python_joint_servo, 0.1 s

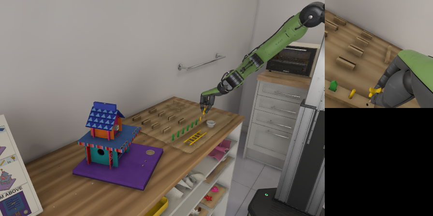R joints -9 42 98 -88 104, 372 -508 954, 13 -7 -99, -8 -99 6, 0, tips 15 38 125, 16 57 126, 6 43 69, -10 41 61. Torso joints 887. Base. Camera 1406 -10 1439, -74 -55 -39, -61 79 3
arm.servo_j([-0.163, 0.730, 1.716, -1.543, 1.820])
arm.gripper.move(0.000)
arm.move_thumb(0.015, 0.038, 0.125)
arm.move_index(0.016, 0.057, 0.126)
arm.move_middle(0.006, 0.043, 0.069)
arm.move_ring(-0.010, 0.041, 0.061)
torso.move(0.887)
base.move(0.000, 0.000, 0.000)

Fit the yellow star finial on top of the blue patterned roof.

arm.servo_j([-0.147, 0.734, 1.714, -1.564, 1.806])
arm.move_thumb(0.016, 0.044, 0.123)
arm.move_index(0.017, 0.052, 0.124)
